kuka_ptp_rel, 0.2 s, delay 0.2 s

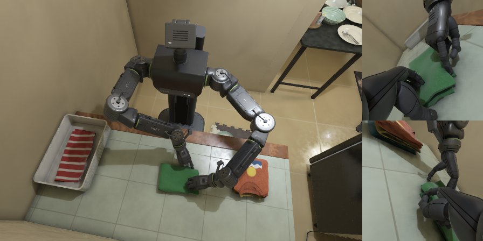R joints 105 7 -115 106 57 -50 81, 455 114 871, 0 0 -100, 80 60 0, 0, tips 28 66 79, 24 92 102, 4 34 54, -9 31 50, -19 31 46. L joints 87 52 -98 84 130 -51 -62, 559 183 881, 3 -15 -99, -23 96 -16, 56, tips 12 -5 104, 18 -74 105, 4 -74 105, -10 -74 103, -23 -73 92. Torso joints 647. Base. Camera 760 122 1909, -46 -7 -89, -18 98 2

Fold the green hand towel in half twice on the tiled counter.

R: PTP_REL {A1 0.51, A2 0.17, A3 0.33, A4 0.37, A5 0.59, A6 -0.23, A7 -0.18}
L: GRIP(56.0)
L: SET_middle({middle_x 0.4, middle_y -0.1, middle_z 1.0})
